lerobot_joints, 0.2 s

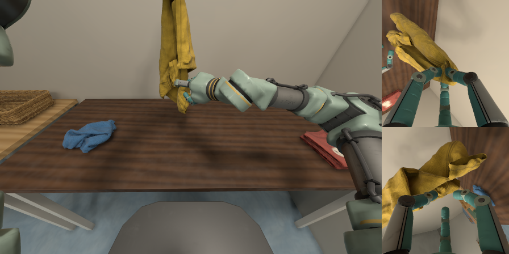R joints 96 32 -77 123 -162 73 108, 566 22 1098, 77 57 -29, -63 61 -48, 36, tips 0 -26 146, 23 13 146, -23 13 146. L joints 138 6 -91 43 -118 105 46, 629 59 1355, 73 -9 -68, 55 66 50, 4, tips 0 7 147, 7 -6 146, -10 -8 146. Torso joints 246. Base. Head 0 40. Camera 111 -1 1291, 76 0 -65, 0 -100 0
{"right_j1.pos": 95.8, "right_j2.pos": 32.1, "right_j3.pos": -77.2, "right_j4.pos": 123.1, "right_j5.pos": -162.0, "right_j6.pos": 72.6, "right_j7.pos": 108.0, "right_grip.pos": 25, "right_thumb_x.pos": 0.0, "right_thumb_y.pos": -25.8, "right_thumb_z.pos": 146.4, "right_index_x.pos": 22.7, "right_index_y.pos": 12.8, "right_index_z.pos": 146.5, "right_middle_x.pos": -22.7, "right_middle_y.pos": 13.2, "right_middle_z.pos": 146.2, "left_j1.pos": 137.7, "left_j2.pos": 5.9, "left_j3.pos": -90.8, "left_j4.pos": 42.9, "left_j5.pos": -117.9, "left_j6.pos": 104.7, "left_j7.pos": 45.6, "left_grip.pos": 3, "left_thumb_x.pos": 0.0, "left_thumb_y.pos": 6.7, "left_thumb_z.pos": 147.0, "left_index_x.pos": 7.4, "left_index_y.pos": -6.5, "left_index_z.pos": 146.1, "left_middle_x.pos": -10.3, "left_middle_y.pos": -7.9, "left_middle_z.pos": 145.8, "t1.pos": 245.7, "forward.pos": 0.0, "left.pos": 0.0, "turn_left.pos": 0.0, "pan.pos": 0.0, "tilt.pos": 40.1}

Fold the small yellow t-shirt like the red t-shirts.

{"right_j1.pos": 97.5, "right_j2.pos": 32.3, "right_j3.pos": -77.5, "right_j4.pos": 124.9, "right_j5.pos": -161.7, "right_j6.pos": 76.0, "right_j7.pos": 108.2, "right_grip.pos": 26, "right_thumb_x.pos": 0.0, "right_thumb_y.pos": -25.9, "right_thumb_z.pos": 146.4, "right_index_x.pos": 22.9, "right_index_y.pos": 12.8, "right_index_z.pos": 146.4, "right_middle_x.pos": -22.8, "right_middle_y.pos": 13.3, "right_middle_z.pos": 146.2, "left_j1.pos": 139.2, "left_j2.pos": 4.3, "left_j3.pos": -94.2, "left_j4.pos": 45.8, "left_j5.pos": -122.2, "left_j6.pos": 106.4, "left_j7.pos": 56.1, "left_grip.pos": 30, "left_thumb_x.pos": 0.0, "left_thumb_y.pos": -26.0, "left_thumb_z.pos": 122.0, "left_index_x.pos": -28.5, "left_index_y.pos": 16.5, "left_index_z.pos": 109.7, "left_middle_x.pos": 24.8, "left_middle_y.pos": 14.6, "left_middle_z.pos": 112.3, "t1.pos": 245.7, "forward.pos": 0.0, "left.pos": 0.0, "turn_left.pos": 0.0, "pan.pos": 0.0, "tilt.pos": 40.1}
